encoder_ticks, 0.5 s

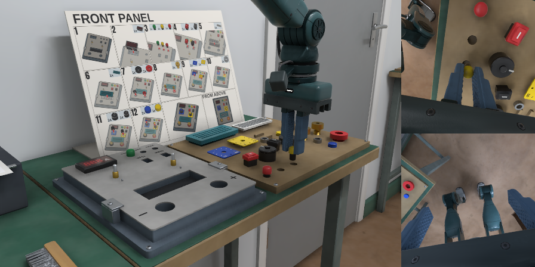R joints 113 26 -91 99 -68 95 -105, 412 -63 270, 0 0 -100, 0 -100 0, 110. L joints -38 111 10 135 81 -57 1, 290 318 36, 0 0 -100, 83 56 0, 14. Torso joints 366. Base. Camera -338 581 269, 94 -14 -30, -15 -99 -1
3336,2340,1012,3179,1276,3133,849,110,1620,3314,2158,3586,2965,1396,2055,14,366,0,0,2048

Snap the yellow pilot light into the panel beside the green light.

3337,2338,1012,3178,1277,3133,850,110,2008,3274,1867,3510,3100,1320,1824,0,366,0,0,2048
